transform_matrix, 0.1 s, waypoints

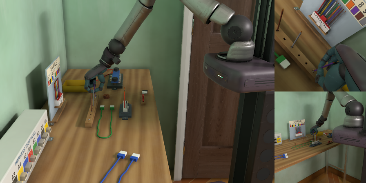R 573 -288 45, 0 0 -100, 100 9 0, 0, tips 17 40 106, 19 52 109, 7 44 65, -9 40 58, -21 40 52. Base. Camera 689 1033 548, -22 -91 -35, -97 23 1
matrix: -0.086 0.996 0.001 0.573 0.996 0.086 0.000 -0.288 0.000 0.001 -1.000 0.045; gripper: 0.000; thumb: 0.017 0.040 0.106; index: 0.019 0.052 0.109; middle: 0.007 0.044 0.065; ring: -0.009 0.040 0.058; little: -0.021 0.040 0.052
base: 0.000 0.000 0.000

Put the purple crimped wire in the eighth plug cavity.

matrix: -0.086 0.996 -0.002 0.573 0.996 0.086 -0.001 -0.288 0.000 -0.002 -1.000 0.066; thumb: 0.022 0.063 0.087; index: 0.026 0.026 0.085; middle: 0.007 0.045 0.063; ring: -0.010 0.041 0.057
